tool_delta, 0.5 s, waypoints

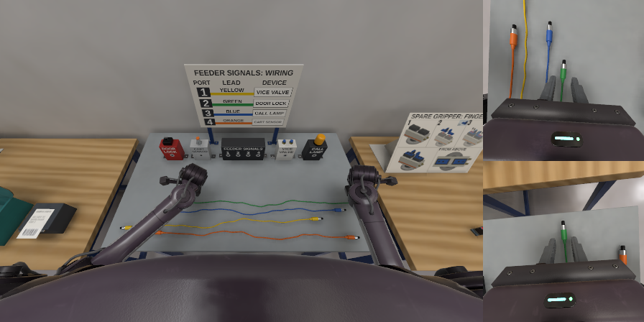R 480 667 274, 42 91 0, 0 0 -100, 30. L -241 667 275, -43 90 1, 1 0 100, 30. Base. Head 0 55. Camera 724, 0 82 57, 100 0 0

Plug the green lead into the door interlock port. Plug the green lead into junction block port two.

R500500545499501500500 L501500545501499499500 B500500500 E499500
